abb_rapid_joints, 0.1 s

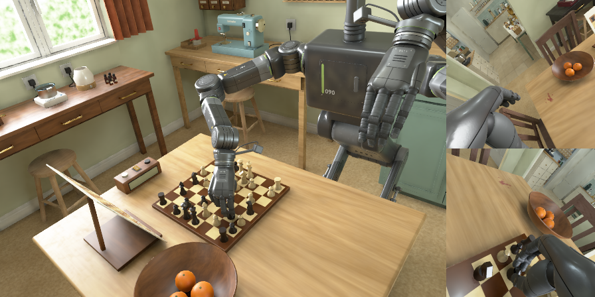R joints 80 40 -87 94 58 -50 33, 566 -117 798, 0 0 -100, 86 50 0, 9, tips 15 34 124, 24 58 126, 6 59 125, -10 42 56, -22 42 51. L joints 106 45 -52 93 71 -108 39, 520 261 1179, 0 0 -100, -100 0 0, 96, tips 15 12 123, 21 -106 124, 4 -106 125, -13 -107 122, -28 -104 102. Torso joints 230. Base. Camera 1093 433 1496, -59 -61 -53, -66 74 -12
T_ROB_R: MoveAbsJ [79.8,40.0,-87.4,94.5,58.1,-50.3,32.8], vmax, fine, tool0;
T_ROB_R: g_MoveTo 8.9;
T_ROB_R: Set_thumb [15.0,34.3,124.2];
T_ROB_R: Set_index [23.7,57.5,125.7];
T_ROB_R: Set_middle [6.3,58.8,124.9];
T_ROB_R: Set_ring [-10.4,42.3,55.7];
T_ROB_R: Set_little [-22.2,42.0,50.7];
T_ROB_L: MoveAbsJ [106.2,44.7,-52.1,92.7,71.3,-108.2,38.8], vmax, fine, tool0;
T_ROB_L: g_MoveTo 96.0;
T_ROB_L: Set_thumb [15.1,12.0,123.1];
T_ROB_L: Set_index [21.1,-105.7,124.2];
T_ROB_L: Set_middle [4.0,-106.2,125.3];
T_ROB_L: Set_ring [-12.5,-106.9,121.5];
T_ROB_L: Set_little [-28.1,-104.4,102.2];
Set_torso [229.6];
Set_base [0.0,0.0,0.0];

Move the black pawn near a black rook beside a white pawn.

T_ROB_R: MoveAbsJ [79.3,39.8,-87.5,94.2,57.7,-49.9,32.7], vmax, fine, tool0;
T_ROB_R: g_MoveTo 0.0;
T_ROB_R: Set_thumb [16.7,45.4,121.0];
T_ROB_R: Set_index [22.4,51.7,123.5];
T_ROB_R: Set_middle [5.8,53.3,122.8];
T_ROB_R: Set_ring [-10.7,42.5,55.6];
T_ROB_R: Set_little [-21.8,42.0,50.5];
T_ROB_L: MoveAbsJ [106.2,44.7,-52.1,92.8,71.3,-108.2,38.8], vmax, fine, tool0;
Set_base [-0.1,0.0,0.0];
